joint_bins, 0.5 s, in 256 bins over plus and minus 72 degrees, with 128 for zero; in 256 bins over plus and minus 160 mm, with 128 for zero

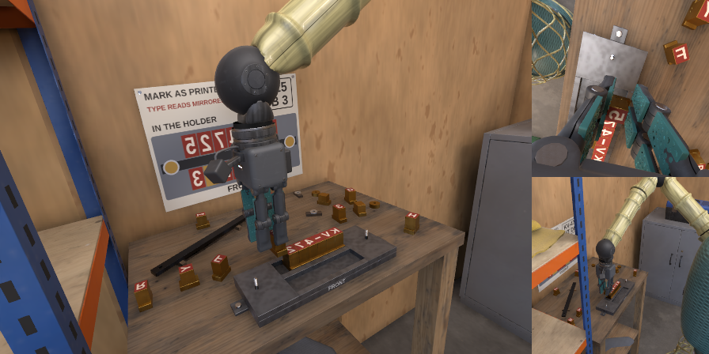R joints 128 11 56 116 -61 -55 -8, 559 108 98, 0 0 -100, 100 4 0, 23. Torso joints 597. Base. Camera 210 240 316, 88 -36 -32, -41 -91 -11

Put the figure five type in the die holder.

125 127 125 129 124 132 130 0 127 128 128 128
